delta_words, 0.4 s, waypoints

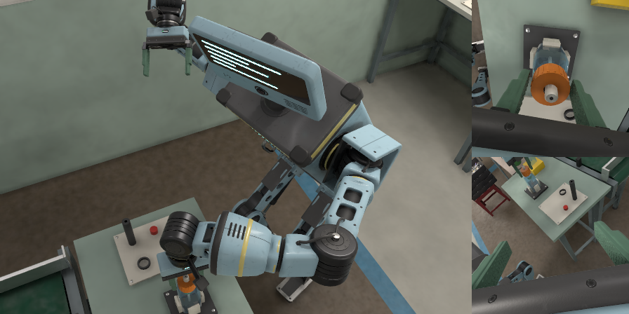R -184 743 993, -1 60 -80, -99 13 11, 110. L -105 974 475, -1 100 -1, -95 -1 -32, 53. Base. Camera 1109, 1 74 67, 100 -1 0

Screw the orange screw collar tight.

R right 0 L right 0 ccw 2 close 40 B500500500
